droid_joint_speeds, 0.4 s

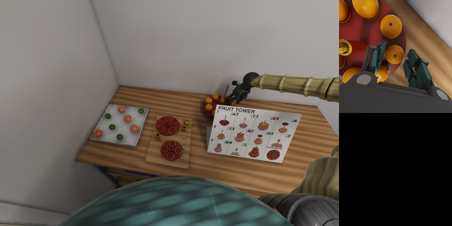R joints 101 73 53 92 87 49 20, 734 -615 97, 25 0 -97, 1 -100 0, 54. Torso joints 773. Base. Head -13 50. Camera 126 -18 817, 63 -14 -76, -22 -98 0

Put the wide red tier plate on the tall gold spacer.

[0.22, 0.16, 0.21, 0.17, -0.05, 0.38, 0.08, 0.51, 0.006, 0.000, 0.000, 0.000, 0.00, 0.00]
